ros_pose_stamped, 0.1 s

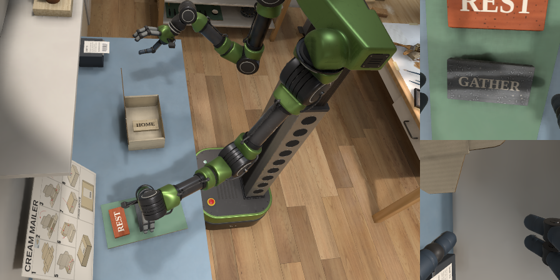R 547 -243 271, 93 32 -21, 20 6 98, 69, tips 0 -44 146, 12 43 147, -12 43 147. L 557 397 62, 4 3 -100, 16 -99 -2, 126, tips 0 73 146, 12 -72 146, -12 -72 147. Base. Camera 587 846 1313, -21 -50 -84, -98 14 17
right_pose: {position: {x: 0.5470, y: -0.2434, z: 0.2709}, orientation: {x: 0.454, y: 0.632, z: 0.512, w: 0.365}}
right_gripper: {position: 0.0692}
right_thumb: {thumb_x: 0.0000, thumb_y: -0.0436, thumb_z: 0.1457}
right_index: {index_x: 0.0115, index_y: 0.0427, index_z: 0.1468}
right_middle: {middle_x: -0.0115, middle_y: 0.0428, middle_z: 0.1467}
left_pose: {position: {x: 0.5573, y: 0.3968, z: 0.0621}, orientation: {x: -0.997, y: -0.079, z: -0.020, w: 0.012}}
left_gripper: {position: 0.1261}
left_thumb: {thumb_x: 0.0000, thumb_y: 0.0732, thumb_z: 0.1457}
left_index: {index_x: 0.0115, index_y: -0.0723, index_z: 0.1464}
left_middle: {middle_x: -0.0115, middle_y: -0.0720, middle_z: 0.1469}
base: {forward: 0.0000, left: 0.0000, turn_left: 0.000}

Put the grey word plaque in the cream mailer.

right_pose: {position: {x: 0.5469, y: -0.2435, z: 0.2709}, orientation: {x: 0.454, y: 0.632, z: 0.512, w: 0.365}}
right_gripper: {position: 0.0699}
right_thumb: {thumb_x: 0.0000, thumb_y: -0.0438, thumb_z: 0.1457}
right_index: {index_x: 0.0115, index_y: 0.0425, index_z: 0.1468}
right_middle: {middle_x: -0.0115, middle_y: 0.0424, middle_z: 0.1467}
left_pose: {position: {x: 0.5572, y: 0.3968, z: 0.0567}, orientation: {x: -0.997, y: -0.079, z: -0.016, w: 0.011}}
left_index: {index_x: 0.0115, index_y: -0.0722, index_z: 0.1462}
left_middle: {middle_x: -0.0115, middle_y: -0.0719, middle_z: 0.1470}
